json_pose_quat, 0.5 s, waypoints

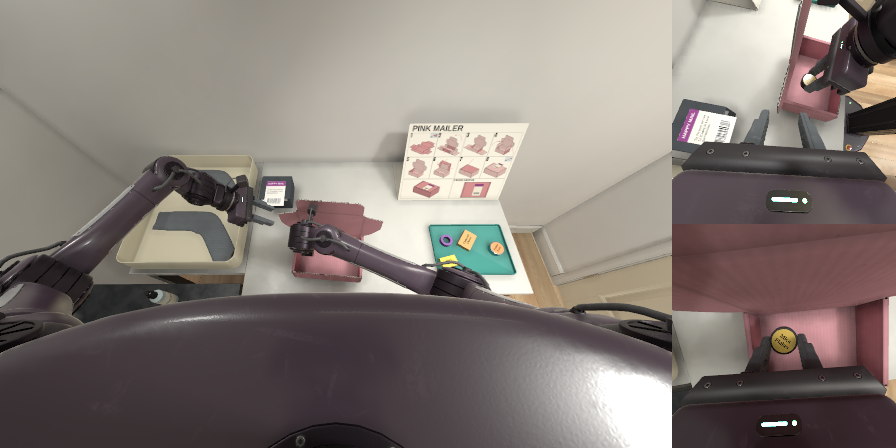R 427 77 108, 33 -4 -94, -10 -99 1, 38. L 480 209 201, 6 -64 -77, -99 -12 1, 42. Base. Head 0 63. Camera 119 3 856, 45 0 -89, 0 -100 0
{"right": {"position": [0.427, 0.077, 0.108], "rotation": [0.012, 0.985, -0.050, 0.167], "gripper": 0.038}, "left": {"position": [0.480, 0.209, 0.201], "rotation": [0.231, 0.704, -0.623, 0.251], "gripper": 0.042}, "base": [0.000, 0.000, 0.000], "head": [-0.001, 1.099]}

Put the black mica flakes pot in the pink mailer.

{"right": {"position": [0.448, 0.086, 0.032], "rotation": [0.007, 0.991, -0.045, 0.129], "gripper": 0.001}, "left": {"position": [0.480, 0.208, 0.201], "rotation": [0.231, 0.704, -0.624, 0.251]}, "head": [0.001, 1.098]}
